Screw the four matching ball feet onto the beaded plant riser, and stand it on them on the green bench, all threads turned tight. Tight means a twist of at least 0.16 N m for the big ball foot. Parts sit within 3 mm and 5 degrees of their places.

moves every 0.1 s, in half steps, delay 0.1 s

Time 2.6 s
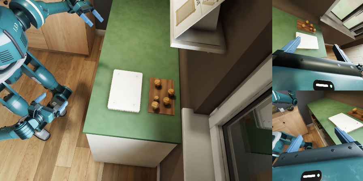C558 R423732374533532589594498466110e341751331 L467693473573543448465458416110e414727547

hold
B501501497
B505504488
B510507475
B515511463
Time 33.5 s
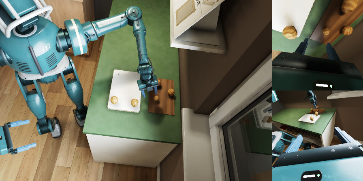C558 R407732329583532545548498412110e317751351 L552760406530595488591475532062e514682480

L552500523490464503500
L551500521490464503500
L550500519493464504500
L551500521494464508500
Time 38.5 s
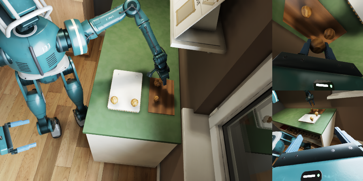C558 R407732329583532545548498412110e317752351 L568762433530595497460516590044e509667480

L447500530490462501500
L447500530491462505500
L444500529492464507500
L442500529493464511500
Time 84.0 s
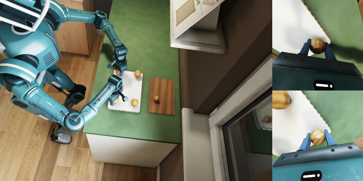C558 R494781399499600498431498428044e452721338 L500780455500600501463499593044e464725520

R501500502504614499500 L499500498497614499504
R501500504504614499500 L499500498497616499500
R501500504503614497500 L501500497497614499500e506480504
R501500504501616497500 L499500498497616499500
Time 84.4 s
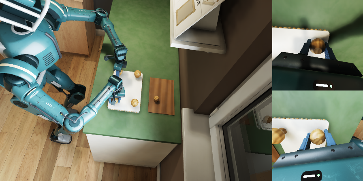C558 R494781399499600499400499503044e451724339 L500780455500600501544499590044e465721521

R503500503501614497500e494514502 L499500496498614501500
R503500503501614497500 L499502496498616501500
R503500503501612497500 L499502496498614501500
R503500503501614497500 L499502496498614501500
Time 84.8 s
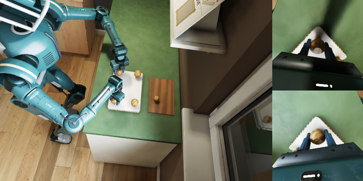C558 R494781399499600499435499576044e450728340 L500780455501600501596499527044e465719521

R503500501501614497500 L497502497498614501500
R503500501501614497500 L497502497498614501500e504484501
R503500501499614498500 L497502497498614501500
R503500501502612499500e495518510 L497502497500612500500
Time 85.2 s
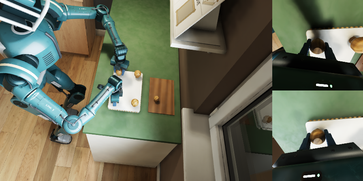C558 R494781399499600499512501599044e448733341 L501780455500600500585500447044e466716521

R503500501502614499500 L497502497500614500500
R503500501502616499500 L497502499497616499500
R501500502502616499500 L497502499497616499500
R501500502502612499500 L496502499499614498500e503488501
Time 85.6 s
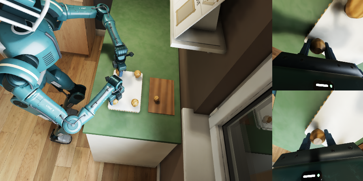C558 R494781399499600499582501557044e446738344 L501780455500600500518500402044e467714521

R500500500502612499500 L496502499498614501500
R500500500501612497500e490524514 L496502499498612501500
R502500499499614498500 L497502499498612501500
R502500499501608497500 L498502501498608501500
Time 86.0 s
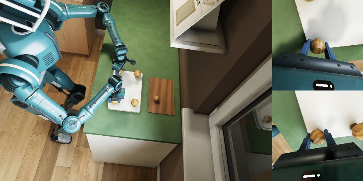C558 R494781399499600499598501479044e444743348 L500780455500600500440500420044e467712521

R500500500501570497500 L498502501498570501500
hold
L498502501500504500500
hold
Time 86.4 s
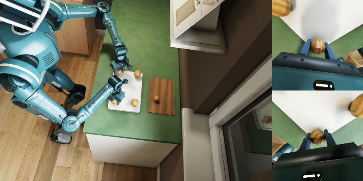C558 R494781399500600500587500450044e443746350 L500780455501600500419500442044e467711521

hold
R500500500498454501512 L498502501501454502512e500498500
R500500500497408499500 L498502501501408502500
R500500500497386499500 L500500500501386502500
R500500500500386500500e513468477 L502498499500384500500
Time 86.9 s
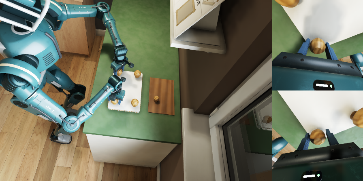C558 R494781399500600499600500491056e444742347 L500780455500600500450500414056e467712521

R500498500500388500500 L502500499500386500500
R499498498500386500500 L500500500500386500500e498506501
R500500500498386501500 L500500500501388502500
R502500499498388501500 L502498499501388502500
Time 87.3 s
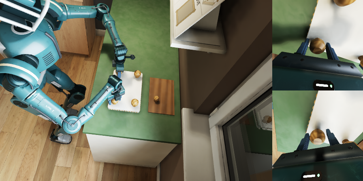C558 R494781399500600500574500568056e447736343 L500780455500600500531500405056e467714521

R500500500500388500500 L500500500501388502500
R500500500500386500500 L500500500501384502500e498508501
R500498500500388500500 L500500500500386500500
R500498500498386501500e510474491 L500500500502386499500
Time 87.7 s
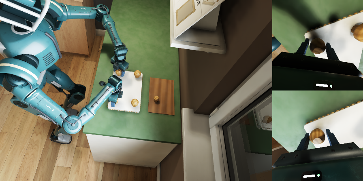C558 R494781399500600500501500600056e448732341 L500780455500600499591500458056e466716522

R500500500498386501500 L500500500501386502500
R500500500500386500500 L500498500501386502500
R500500500500386500500 L500500500501386502500
R500498500499386498500 L500500500501386502500e497510499
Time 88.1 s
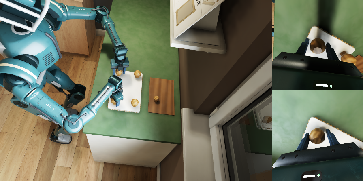C558 R494781399499600500427500568056e450727339 L500780455500600500592500539056e465720521

R498500501497386499500 L500500500500384500500
R500500500498386501500e507478496 L500500500500386500500
R500500500498386501500 L500500500501386502500
R500498500500388500500 L500500500501388502500
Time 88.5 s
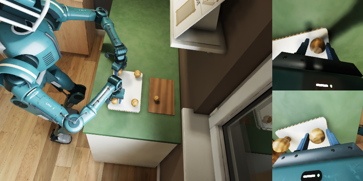C558 R494781399500600499400500491056e451723338 L500780455500600500533500594056e464722521

R500498500500386500500 L500500500500386500500e496512499
R500500500500388500500 L500500500500388500500
R500500500500386500500 L502498499500386500500
R500500500498386501500e506480498 L500500500501386502500
